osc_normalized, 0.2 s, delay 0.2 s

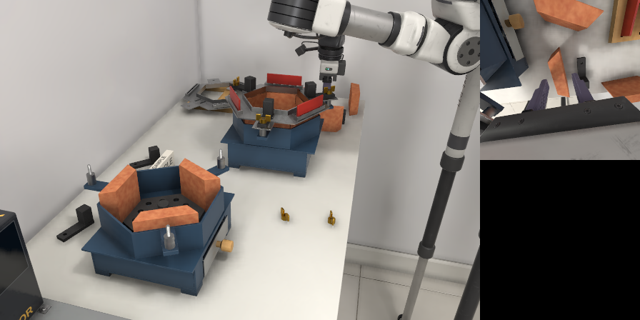R 476 -247 879, 1 0 -100, -8 -100 0, 46. Base. Camera 582 986 1369, 10 -86 -50, -99 -11 0

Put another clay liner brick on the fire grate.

[-0.002, 0.005, -0.028, 0.000, 0.000, 0.000, 0.17, 0.000, 0.000, 0.000]
